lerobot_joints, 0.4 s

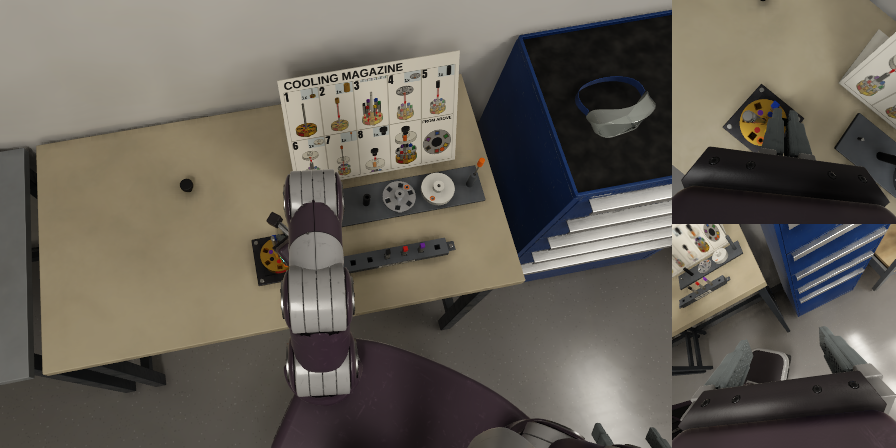R joints 94 20 24 133 57 45 13, 180 -363 249, 61 30 -73, 33 -94 -10, 94. L joints 27 26 62 100 32 -41 -173, 313 404 98, 24 51 -82, 90 -43 -1, 9. Torso joints 869. Base. Camera -31 126 1396, 31 13 -94, 40 -92 0
{"right_j1.pos": 94.1, "right_j2.pos": 20.3, "right_j3.pos": 23.7, "right_j4.pos": 132.6, "right_j5.pos": 57.2, "right_j6.pos": 44.7, "right_j7.pos": 12.5, "right_grip.pos": 100, "left_j1.pos": 26.8, "left_j2.pos": 26.2, "left_j3.pos": 62.0, "left_j4.pos": 100.3, "left_j5.pos": 32.1, "left_j6.pos": -41.4, "left_j7.pos": -172.7, "left_grip.pos": 9, "t1.pos": 869.0, "forward.pos": 0.0, "left.pos": 0.0, "turn_left.pos": 0.0}

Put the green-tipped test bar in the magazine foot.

{"right_j1.pos": 94.1, "right_j2.pos": 20.3, "right_j3.pos": 23.7, "right_j4.pos": 132.6, "right_j5.pos": 57.2, "right_j6.pos": 44.7, "right_j7.pos": 12.5, "right_grip.pos": 100, "left_j1.pos": 26.6, "left_j2.pos": 28.1, "left_j3.pos": 63.1, "left_j4.pos": 98.4, "left_j5.pos": 30.9, "left_j6.pos": -42.4, "left_j7.pos": -170.9, "left_grip.pos": 0, "t1.pos": 869.0, "forward.pos": 0.0, "left.pos": 0.0, "turn_left.pos": 0.0}
